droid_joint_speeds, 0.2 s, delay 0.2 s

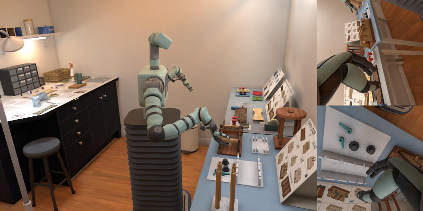R joints 5 58 -15 128 54 -86 -70, 431 -361 163, 85 -44 -30, -6 49 -87, 42, tips 12 12 104, 20 67 105, 5 67 105. L joints -27 37 56 123 130 -109 -54, 233 485 222, 50 18 -84, -37 93 -3, 23, tips 13 -22 105, 20 -57 106, 6 -57 105. Torso joints 338. Base. Camera 236 -1624 818, -13 94 -33, 99 11 -6

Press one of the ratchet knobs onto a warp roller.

[0.32, 0.17, -0.10, -0.42, 1.04, -0.25, -0.23, 0.47, 0.000, 0.000, 0.000, 0.000, 0.000, 0.000, 0.000, 0.000, 0.000, 0.00, 0.00, 0.00, 0.00, 0.00, 0.00, 0.00, 0.72, 0.000, 0.000, 0.000, 0.000, 0.000, 0.000, 0.000, 0.000, 0.000, 0.000, 0.000, 0.000, 0.00]
